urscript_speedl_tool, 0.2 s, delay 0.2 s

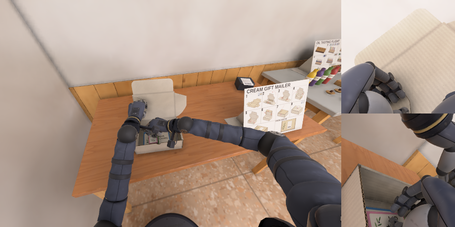R -102 533 392, -37 92 16, -85 -40 33, 9, tips 16 37 123, 21 61 126, 4 61 126, -12 62 122, -27 63 109. L -139 441 487, 3 71 71, -2 71 -71, 13, tips 15 -32 124, 21 -60 125, 4 -61 125, -12 -61 122, -28 -63 109. Base. Head -8 44. Camera 1380, 0 69 72, 100 0 0

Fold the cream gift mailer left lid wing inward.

speedl(in_tool([0.000, 0.000, 0.000, 0.00, 0.00, 0.00]), a=5) # right
rq_move(127) # right
set_thumb([0.000, 0.000, 0.000]) # right
set_index([0.000, 0.000, 0.000]) # right
set_middle([0.000, 0.000, 0.000]) # right
set_ring([0.000, 0.000, 0.000]) # right
set_little([0.000, 0.000, 0.000]) # right
speedl(in_tool([-0.011, 0.139, -0.121, -0.40, 0.32, 0.39]), a=5) # left
rq_move(214) # left
set_thumb([0.000, 0.000, 0.000]) # left
set_index([0.001, 0.005, -0.001]) # left
set_middle([0.000, 0.000, 0.000]) # left
set_ring([0.000, 0.000, 0.000]) # left
set_little([0.000, 0.000, 0.000]) # left
set_base([0.000, 0.000, 0.00])
set_head([0.00, 0.00])
